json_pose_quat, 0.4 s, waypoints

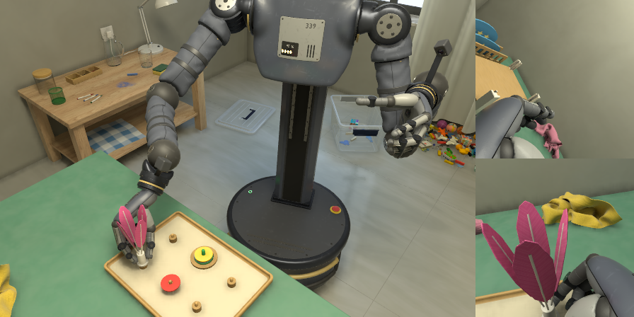R 748 -201 798, 50 44 -75, 65 -76 0, 6, tips 15 31 124, 15 61 126, 7 44 74, -10 40 66, -21 39 59. L 532 216 1086, 55 -83 4, -83 -55 6, 96, tips 15 12 123, 21 -106 124, 4 -106 125, -13 -107 122, -28 -104 102. Camera 1173 157 1446, -76 -25 -61, -31 95 -1
{"right": {"position": [0.748, -0.201, 0.798], "rotation": [0.126, -0.875, -0.326, -0.334], "gripper": 0.006, "thumb": [0.015, 0.031, 0.124], "index": [0.015, 0.061, 0.126], "middle": [0.007, 0.044, 0.074], "ring": [-0.010, 0.040, 0.066], "little": [-0.021, 0.039, 0.059]}, "left": {"position": [0.532, 0.216, 1.086], "rotation": [0.361, 0.618, -0.310, 0.626], "gripper": 0.096, "thumb": [0.015, 0.012, 0.123], "index": [0.021, -0.106, 0.124], "middle": [0.004, -0.106, 0.125], "ring": [-0.013, -0.107, 0.122], "little": [-0.028, -0.104, 0.102]}}

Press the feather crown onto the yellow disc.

{"right": {"gripper": 0.000, "thumb": [0.017, 0.052, 0.117], "index": [0.019, 0.040, 0.118], "middle": [0.007, 0.044, 0.071], "ring": [-0.010, 0.040, 0.063], "little": [-0.021, 0.039, 0.057]}}
